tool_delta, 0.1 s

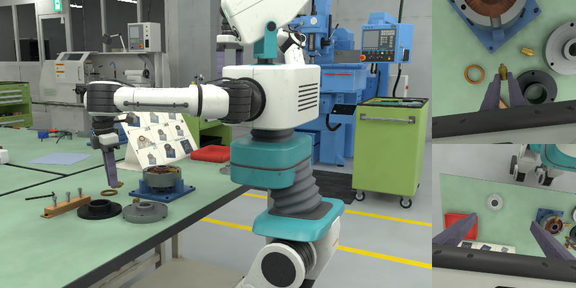R 54 84 1647, 0 100 0, -50 0 -86, 128. L -335 393 1344, 10 99 5, 50 -1 -87, 17. Base. Camera 1256, 0 20 98, 100 0 0

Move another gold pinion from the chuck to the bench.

R500500500 L497499532501500500483 B500500500
